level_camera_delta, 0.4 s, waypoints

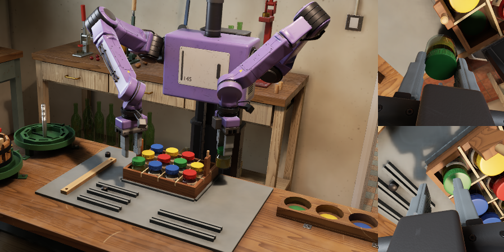R -154 675 1473, 0 100 0, 78 0 62, 35. L 153 650 1474, 0 100 0, -35 0 94, 43. Base. Camera 789, 2 36 93, 100 -6 0

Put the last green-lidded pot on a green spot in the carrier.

R459500484499543500500 L441507543501500500490 B500500500
